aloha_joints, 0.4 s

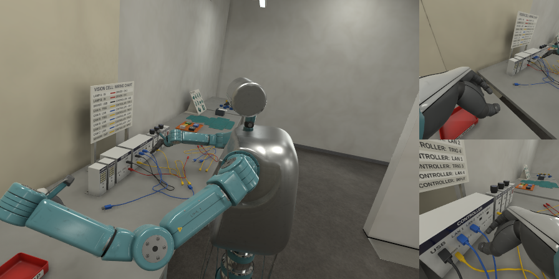R joints 50 53 -47 100 15 -78 127, 615 -398 116, 62 16 -77, 25 -97 1, 15, tips 15 26 125, 15 68 125, 6 44 74. L joints 53 49 -1 66 92 -99 -6, 515 402 233, -23 -63 -74, -94 34 0, 16, tips 15 -25 124, 16 -68 125, 7 -43 74. Torso joints 298. Base. Camera 50 913 694, 16 -94 -31, -97 -22 14
[0.933, 0.860, -0.024, 1.151, 1.597, -1.734, -0.113, 0.17, 0.015, -0.025, 0.124, 0.016, -0.068, 0.125, 0.007, -0.043, 0.074, 0.869, 0.927, -0.828, 1.741, 0.254, -1.362, 2.219, 0.16, 0.015, 0.026, 0.125, 0.015, 0.068, 0.125, 0.006, 0.044, 0.074, 0.298, 0.000, 0.000, 0.000]

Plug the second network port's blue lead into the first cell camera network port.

[0.934, 0.861, -0.024, 1.152, 1.598, -1.734, -0.112, 0.17, 0.015, -0.025, 0.124, 0.015, -0.068, 0.125, 0.007, -0.043, 0.074, 0.892, 0.822, -0.898, 1.888, 0.203, -1.450, 2.218, 0.16, 0.015, 0.026, 0.125, 0.015, 0.068, 0.125, 0.006, 0.044, 0.073, 0.298, 0.000, 0.000, 0.000]
